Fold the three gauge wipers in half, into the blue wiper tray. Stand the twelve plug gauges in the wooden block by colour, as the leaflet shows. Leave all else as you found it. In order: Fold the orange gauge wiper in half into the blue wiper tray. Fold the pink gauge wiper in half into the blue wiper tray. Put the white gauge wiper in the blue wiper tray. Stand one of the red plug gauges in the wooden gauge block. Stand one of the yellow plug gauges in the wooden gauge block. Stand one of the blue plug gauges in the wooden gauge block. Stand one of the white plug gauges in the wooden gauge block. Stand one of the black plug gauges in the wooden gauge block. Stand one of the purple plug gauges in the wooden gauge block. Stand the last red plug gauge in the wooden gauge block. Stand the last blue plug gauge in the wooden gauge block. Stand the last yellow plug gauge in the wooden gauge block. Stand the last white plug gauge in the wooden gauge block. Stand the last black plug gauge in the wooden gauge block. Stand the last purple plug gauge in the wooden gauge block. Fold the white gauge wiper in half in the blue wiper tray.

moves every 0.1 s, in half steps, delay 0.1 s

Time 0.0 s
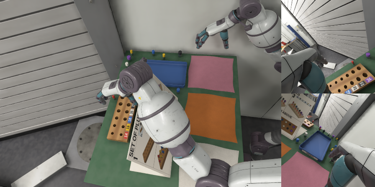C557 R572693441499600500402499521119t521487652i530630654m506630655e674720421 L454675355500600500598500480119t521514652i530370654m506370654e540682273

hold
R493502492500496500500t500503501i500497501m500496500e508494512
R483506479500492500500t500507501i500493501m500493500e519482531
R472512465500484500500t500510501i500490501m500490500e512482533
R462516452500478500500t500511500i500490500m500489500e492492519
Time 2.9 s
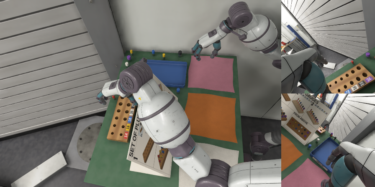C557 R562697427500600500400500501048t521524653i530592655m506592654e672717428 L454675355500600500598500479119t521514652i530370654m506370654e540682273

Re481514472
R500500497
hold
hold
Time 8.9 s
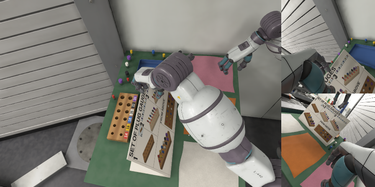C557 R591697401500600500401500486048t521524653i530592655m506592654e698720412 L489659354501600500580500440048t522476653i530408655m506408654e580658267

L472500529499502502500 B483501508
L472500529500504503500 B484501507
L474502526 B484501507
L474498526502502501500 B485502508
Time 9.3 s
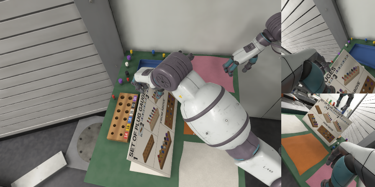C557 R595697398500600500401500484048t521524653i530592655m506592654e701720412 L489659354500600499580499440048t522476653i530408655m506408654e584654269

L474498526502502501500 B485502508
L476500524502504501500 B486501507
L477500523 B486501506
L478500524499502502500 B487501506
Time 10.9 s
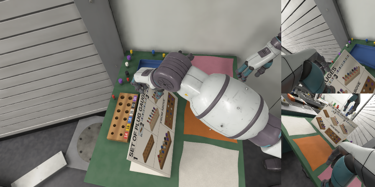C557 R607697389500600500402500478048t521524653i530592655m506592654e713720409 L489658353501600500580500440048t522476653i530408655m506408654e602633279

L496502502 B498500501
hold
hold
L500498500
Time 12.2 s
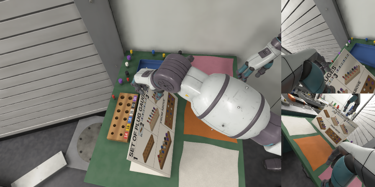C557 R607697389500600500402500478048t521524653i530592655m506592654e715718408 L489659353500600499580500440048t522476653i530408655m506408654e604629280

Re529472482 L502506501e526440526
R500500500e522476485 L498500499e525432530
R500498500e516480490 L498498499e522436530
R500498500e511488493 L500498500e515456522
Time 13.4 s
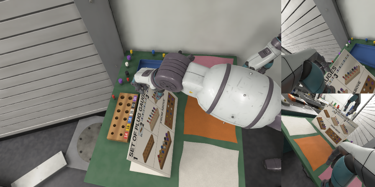C557 R607698389500600500403500478048t521524653i530592655m506592654e721710404 L490658353500600499579500439048t522476653i530408655m506408654e611613286

R422512486504488501500 L561508482499514502500e494574395
R412516486504488501500 L575510480497516500500e496560389
R407518485503486502500 L583510482497516500500e499542392
R406518486505486504500 L588510483498516499500e505540404
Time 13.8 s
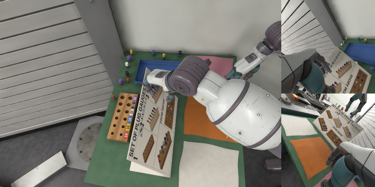C557 R592701386500600502405501470048t521524653i530592655m506592654e708709405 L502660350496600497574501433048t522476653i530408655m506408654e610630265

R406516486505486504500 L585506480498518499500e511540422
R415518488505486504500 L576510481498516499500e513540439
R425514489502488504500 L564508484498514499500
R442510492502492504500 L549504490500510497500
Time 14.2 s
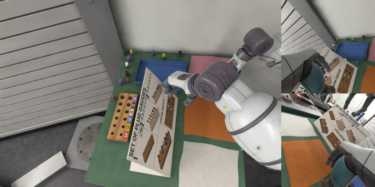C557 R573705384499600505408501461048t521524653i530592655m506592654e693706405 L519661346494600496566501425048t522476653i530408655m506408654e612639248

R459508493502494504500 L536504493500508497500
R480504497 L519502495
hold
hold
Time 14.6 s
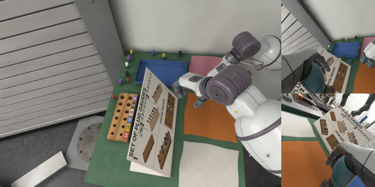C557 R564706382497600506410500456048t521524653i530592655m506592654e686704405 L526662344494600496562501421048t522476653i530408655m506408654e613642242

hold
hold
L500498500e508520516
Le514540534
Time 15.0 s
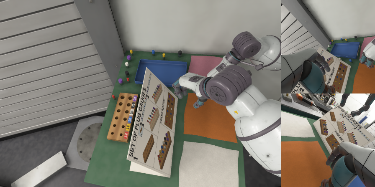C557 R564706382496600506410499456048t521524653i530592655m506592654e686704405 L526662344494600496562500421048t522476653i530408655m506408654e613642243

Le519550546
L500500503e521548550
Le522544553
Le522542556
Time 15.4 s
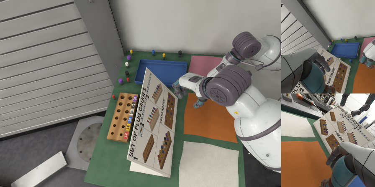C557 R564706382496600506410499456048t521524653i530592655m506592654e686704405 L526662344495600497562501421048t522476653i530408655m506408654e617651251

Le518532545
hold
hold
hold
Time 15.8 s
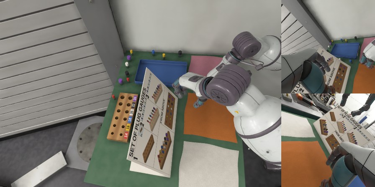C557 R564706382496600506410499456048t521524653i530592655m506592654e686704405 L526662344495600496562500421048t522476653i530408655m506408654e620657259

hold
R493502499500498500500 L517506498499504502500
R486504499500496500500 L535516495499508502500e511520467
R480506497503492500500 L556528491498510503500e515528446
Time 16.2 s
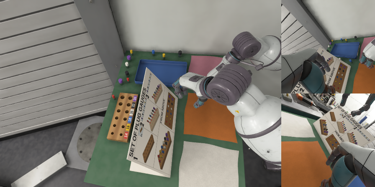C557 R563706382496600506410499456048t521524653i530592655m506592654e686704405 L527662344494600496561500421048t522476653i530408655m506408654e621658259

R473508492503490500500 L567536487498514503500e522536443
R469510488503488500500 L578544488498516503500e527538437
R467514487502488501500 L584554490499518502500e526534432
R466514488503486502500 L583558495499518502500e530538440
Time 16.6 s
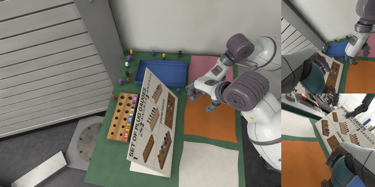C557 R558708381496600508413501450048t521524653i530592655m506592654e681702405 L541669342490599495554501416048t522476653i530408655m506408654e625665247

R467518484503486502500 L581564498497518500500
R465518483503484502500 L577568500497518500500
R465516480502484504500 L573570502499516502500
R465518477502484504500 L567574505500516503500
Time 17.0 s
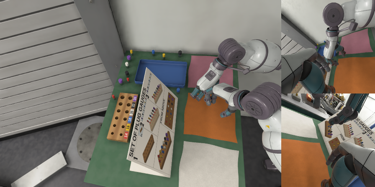C557 R551712378494599509419501441048t521524653i530592655m506592654e676700404 L557682342487599494542500409048t522476653i530408655m506408654e632674237

R467522474502482504500 L564578510500516503500
R467522474502482504500 L559580516502514501500
R470522474501482506500 L555582518502512501500
R470522471499482504500e481496479 L549584521502512501500
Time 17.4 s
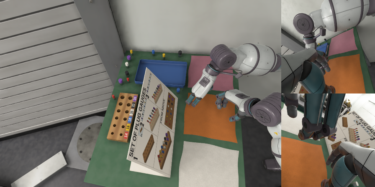C557 R544716373491599510427500432048t521524653i530592655m506592654e670698402 L570697344484599496532501405048t522476653i530408655m506408654e642683232

R472522470499484504500 L547582525503512502500
R475520470499484504500 L538576526503510502500
R480522474499486504500 L531570522504508501500
R482514481499490504500 L521550519
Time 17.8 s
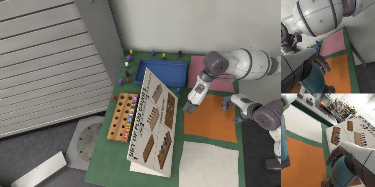C557 R537721366486599508437498422048t521524653i530592655m506592654e664696398 L580716349482598498524503403048t522476653i530408655m506408654e652692232

R490510487499494504500 L514536514502504501500
R495504493500496503500 L508518509
L503508502
R500500500
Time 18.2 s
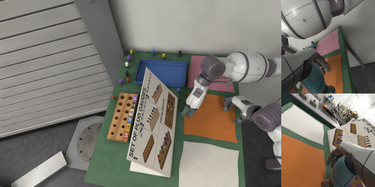C557 R535723363484598507440496420048t521524653i530592655m506592654e664696397 L583723352481598500522504402048t522476653i530408655m506408654e654694233

hold
hold
hold
R500504500 L500504500
R500508500 L500508500501500498500
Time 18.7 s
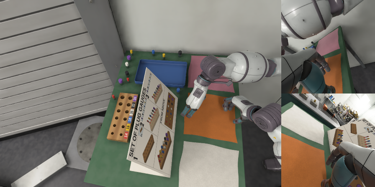C557 R535723363484598507441496420048t521524653i530592655m506592654e664696397 L583723352481598500522504402048t522476653i530408655m506408654e654694232

R500516500 L500516500
R500520500 L498520499
R500522500 L500522500
R500522500497500500500 L500520500
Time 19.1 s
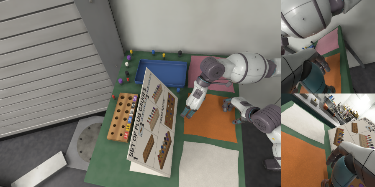C557 R535725363484598507441496420048t521524653i530592655m506592654e664697397 L583726352482598501522504402048t522476653i530408655m506408654e655694232

R500516500 L500516500
R500512500 L500512500
hold
hold
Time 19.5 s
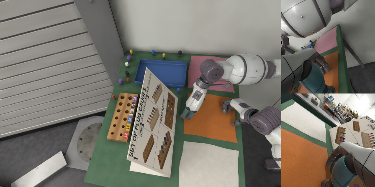C557 R535729363484598506440495420048t521524653i530592655m506592654e665697396 L583729352482598501522505402048t522476653i530408655m506408654e656695233

hold
R500502500 L500502500
R500504500 L498504499
R500506500 L498506499
R500506500 L498506499
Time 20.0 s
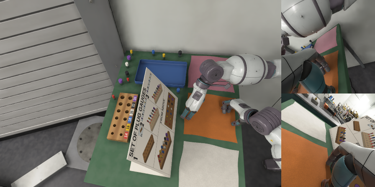C557 R535730363484598506440495420048t521524653i530592655m506592654e665698396 L583730352482598501522504402048t522476653i530408655m506408654e656695232

R500504500 L500506500
R499506502 L500508500
hold
hold
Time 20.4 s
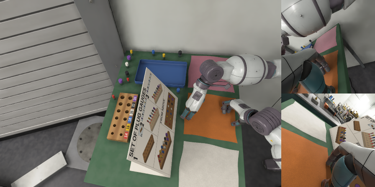C557 R535730363484598506440495420048t521524653i530592655m506592654e665697396 L583730352482598500522504402047t521476653i530408655m506408654e656695233

R497506500 L497506500
R497506500500500500500 L497506500501500498500
Lt501501500
Rt500499501
hold
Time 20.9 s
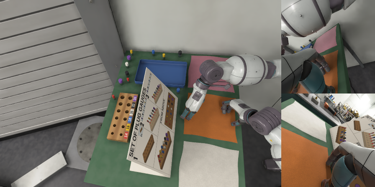C557 R535730363484598507440496420048t521524653i530592655m506592654e665697396 L583730352483598500522504402048t521476653i530408655m506408654e656695233

hold
Rt500499500 L498506499500500500500
R499506502500500500500
R499508502501500498500 L497506500497500500500
R497506500502500497500 Lt502501500
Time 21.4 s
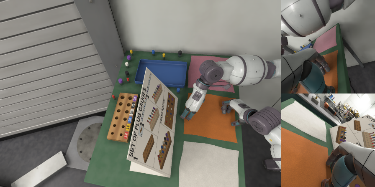C557 R535730363484598508440497420048t521524653i530592655m506592654e665697396 L583730352483599499522503402047t521476653i530408655m506408654e655695233

L497506500497498500500
R499506502503500500500 L498506499496498499500
R499508502504502498500
L497508500496500499500t499500500
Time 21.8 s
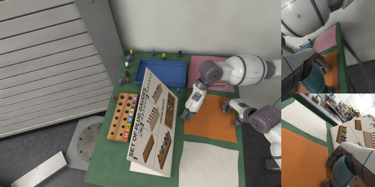C557 R535730363485598509440498420048t521523653i530592655m506592654e664697396 L583730352483599497522501403048t522477653i530408654m506408654e655695234

R499508502502502497500t500501500 Li500499500
hold
hold
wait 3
R498510503501500496500 L497508498498498496500i501498501
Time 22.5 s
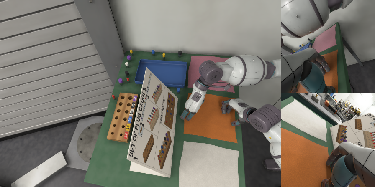C557 R535730363486599510439499420047t521524653i530592655m506592654e663697396 L583730352483599497522501403048t521477653i530408654m506408654e654694234

R498508503498500493500 L497508498499498492500
R498508503497500490500i501501500 L496508499499500489500
R498508503496500489500 L496508499499500489500
R498508503494498488500 L496508499500500487500
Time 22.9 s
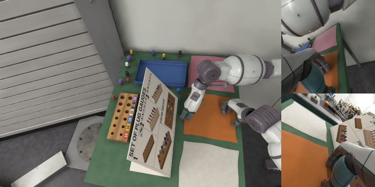C557 R535730363490599507440500420048t521524653i530592654m506592654e662696396 L582730352489599497523500403048t521477653i530408655m506408654e654694235

R499508502493498489500 L497508500500500487500
R499508502495500491500 L497508500500500487500
R499508502496500489500 L498508499500500487500
R500508500496500489500 L500508500500500490500
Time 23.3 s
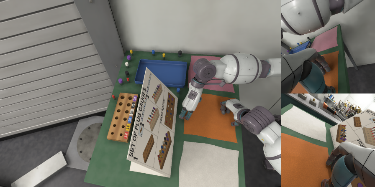C557 R534730364497600502440500420048t521524653i530592654m506592654e659694395 L582730352497600499523500403048t521477653i530408655m506408654e652693236

hold
hold
Ri500501501 L503508500t500499500
Li500498500
hold
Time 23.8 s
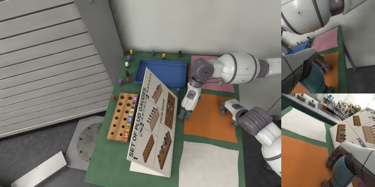C557 R534730363500600500440500420047t521524653i529592655m506592654e657693395 L582731352500600500523500403048t521477653i530408655m506408654e652693237

R502508501
Rm500501500
Ri501501500 L500508500i501498501
hold
Lt501499501
Rt500504500i501496500m500497500 Lt500497500i500502500m500503500
R502508501500498500500t500506500i500495500m500495500 Lt500495500i500505500m500505500
L501510498500502500500t500494500i500506500
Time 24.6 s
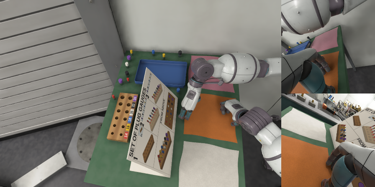C557 R534730363499600500440500420043t521527654i530591655m506590654e657693395 L582731352500600500523500403045t521475653i529409655m506410654e652693237

Rt500505500i500495500m500495500 L501510498m500505500
R502508501501500498500t500505500i500499500m500495500 Lt500495500i501502500m500505501
R502510501m500495500 L500510500498500499500t500494499m500505500
Rt500505500m500495500 L500508500t500493500m500505500
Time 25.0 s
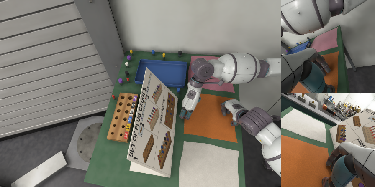C557 R535730363499600500440499420036t521531654i529590655m506584654e657693395 L582730352500600500523500403039t521473654i530410655m506416655e652693237

Rt500506500m500495500 Lt500498500m500506500
R500508503t500506499m500495500 L501510498m500505500
Rt500501499m500495500 Lm500505500
Rm500495500 Lm500506500
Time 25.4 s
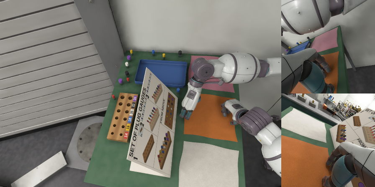C557 R535730364499600500440500420031t522534654i529591655m506579654e657693395 L582730352500600500523500403033t521470654i530410655m506422655e652693237

Rm500495500 Lm500505500
Rm500495500 Lm500506500
Rm500495500 Lm500506500
Rm500495500 Lm500506500
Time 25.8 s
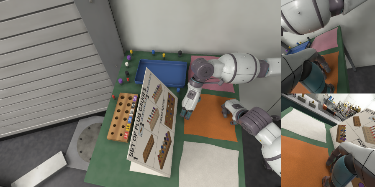C557 R535730363499600500440499420028t522533653i529591655m506573655e657693395 L582730352500600500523500403031t521470654i530411655m506427655e652693237

Rm500495500 Lt501495499i500503499m500502499
R502510501m500495500 Lt501491498i500506499m500503498
Rm500495500 Lt501488498i500507499m500504498
Rm500494500
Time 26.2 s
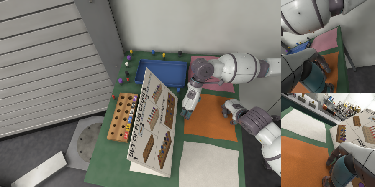C557 R535730363499600500440499420025t521533653i529591655m506566655e657693395 L582731352500600500522500403021t521464652i530413655m506431654e652693237

R500508503m500494499
Rt500504500i501497500m500498499 Li500507499m500501500
Rt500508499i501494499m500498498 Lt500498500m500501500
Rt501510498i500493499m500498498 Li500507499
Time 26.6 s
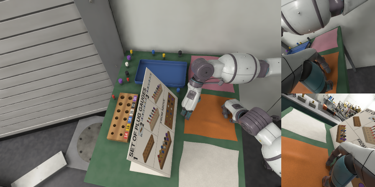C557 R534730363499600500440499420021t522535653i529590655m506563655e657693395 L582731352500600501523501403015t522459652i530414655m506433654e652693237

Rm500498499 Lt500498500i500508499m500502500
Ri500493499m500498500 Lt500498500
Rt500502500 Li500508499m500502500
Lt500498500i500508499m500502500
Rt499496502i500501500m500500501 Lt499504502i500501500m500500501
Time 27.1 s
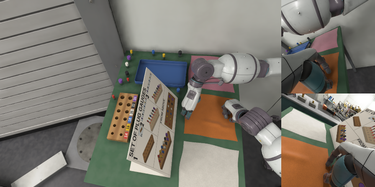C557 R534730363499600500440499420009t522544652i530586654m506560654e657693395 L582730352500600501523501403009t522456652i530416655m506436654e652693237

Rt499499502m500500501 Lt499501502m500503501
Rt499501501 Lt499499501m500504501
Rt500504500 Lt500495500m500504500
Rt500505500i500501500 Lt500494500
R500502500t500505500 L500504497
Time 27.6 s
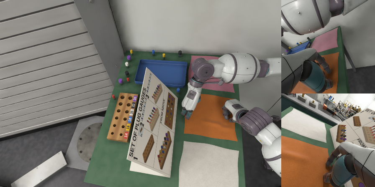C557 R535730363499600500440499420011t522543653i530587654m506561655e657693395 L582730352500600501523501403008t521456653i530415655m506439655e652693237

R500496500t500506500 L500498497t500495500
Rt500506500 L498496499t500494500
R499496502t500505500
R500500500t500505500i500501500 Li500502500
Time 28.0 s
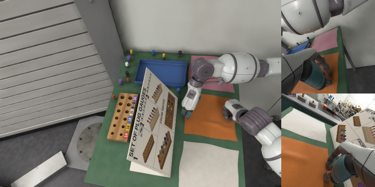C557 R535730363500600500440500420005t522548654i530588654m506561655e657693395 L582730352500600500523500403002t522450654i530416655m506439655e651693237

Rt500505499 Lt500495498i500504499m500502499
Rt500505498i500498500m500501499 Lt500492496i500506498m500503498
Rt500507497i500495499 Lt500492496i500506498m500500498
Rt500507497i500495499m500500498 Lt500494498
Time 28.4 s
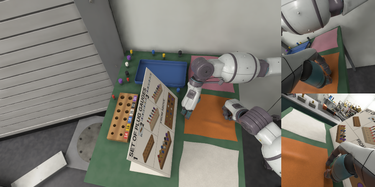C557 R534729363500600500440500420001t522553653i530588654m506562655e657692395 L582730352500600500522500403000t522446653i530420654m505439655e651692237

Li500501500
R506502499502498501500t499497500i500502500m500505500 L501502498502502501500t499504501i500496501m500494501
R510500497502496504500t499476503i500511501m499523503 L502500497502504504500t498524503i500485502m499477503
R511500499501494506500t498458503i500518501m499538503 L502500497502506507500t499536503i500476502m500463503
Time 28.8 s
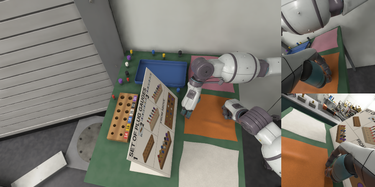C557 R535729363499600501441500419000t522556651i530585654m505566654e658693396 L582730352499600500522500402000t523444652i530421654m505435654e652693236

R512500497501494506500t500465502i500517501m501528500 L501498498501508508500t500538501i500477500m501466499
R508502499502496504500t500475499m501516498 L501500498501506506500t500527499i500486500m501480498
Rm501508498
hold
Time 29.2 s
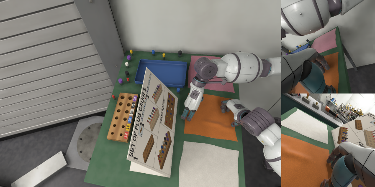C557 R537729363495600502444498417063t522517654i530603655m506598655e660694396 L582729351495600501518502402064t522482654i530397655m506398655e652692235

R500502500m500504500 Lm500499500
hold
hold
hold
hold
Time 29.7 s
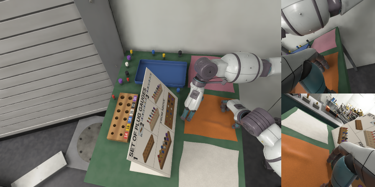C557 R537729363495600502444499417072t521511653i530604655m506604655e660694397 L582729351495600501517502402072t521489653i530395655m506396655e652693235

hold
hold
R500502500
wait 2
R500502500
R500504500 L500504500
R500506500 L500508500
R500508500 L500512500
R500508500 L500512500
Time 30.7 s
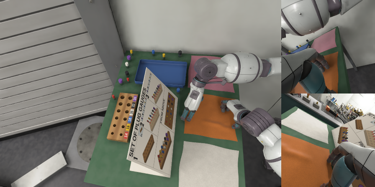C557 R537730363495600502444499417072t521511653i530604655m506604655e660694396 L582730351495600501517502402072t521489653i530395655m506396655e652693235

R500508500 L500512500
R500508500
R500510500 Lt500499500
R500512500
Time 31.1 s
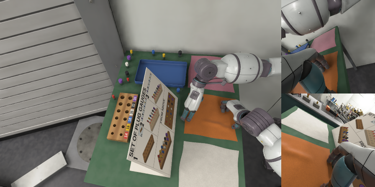C557 R537730363495600502444498417072t521512653i529604655m506604655e660694396 L582731351495600501517501402073t521489653i530395655m506396655e652692235

Ri501500500
R500510500
Li500501500
Lt501499501
Rt501501500
R500508500500498500500
Li500501499
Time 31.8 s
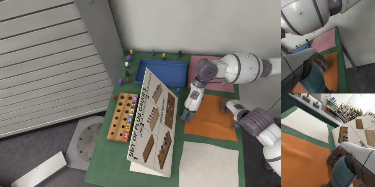C557 R537730363495600502443499418072t521512653i529604655m506604655e660694396 L582731351495600500517501402072t521489653i530395655m506396655e652693235

Lt502498500
Rt501502501m500499500 Lt502500500m500501500
Rt500505500i501496500m500496500 L498510499t501497500i500503501m500504500
Ri500495500m500495500 Lt501496500i500506501m500505500
R500510500497500500500m500495500 Lm500505500
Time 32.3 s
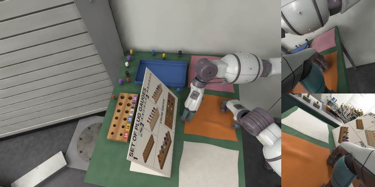C557 R537730363495600502444499417070t521512653i530604655m506601655e660694396 L582731351495600500517501402070t521489653i530397655m506399655e652693235

R500508500t500505500m500495500 Li500505500m500505500
Rt501501500i500495500m500495500 Lt501495500m500505500
R497510500t501500500i500495500m500495500 Li500505500m500505500
Rm500495500 Lm500505500
